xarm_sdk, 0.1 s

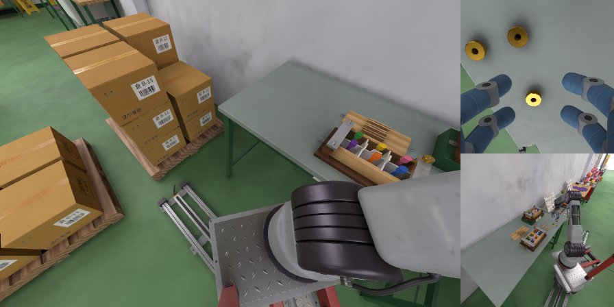R 63 -611 93, -11 -3 -99, 26 -97 0, 48, tips 18 -32 146, 18 32 146, -18 32 146, -18 -31 146. Base. Camera 292 175 519, 54 -12 -83, -21 -98 0
arm.set_servo_cartesian([62.9, -611.0, 92.5, 179.9, 6.5, 14.9])
arm.set_gripper_position(321)
arm.move_thumb(18.3, -31.6, 146.3)
arm.move_index(18.4, 31.9, 146.4)
arm.move_middle(-18.4, 31.9, 146.5)
arm.move_ring(-18.4, -31.4, 146.4)
base.move(0.0, 0.0, 0.0)

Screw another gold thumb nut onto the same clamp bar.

arm.set_servo_cartesian([19.2, -623.5, 74.1, 180.1, 7.0, 33.0])
arm.set_gripper_position(322)
arm.move_index(18.4, 32.0, 146.3)
arm.move_middle(-18.4, 31.7, 146.6)
arm.move_ring(-18.4, -31.4, 146.1)
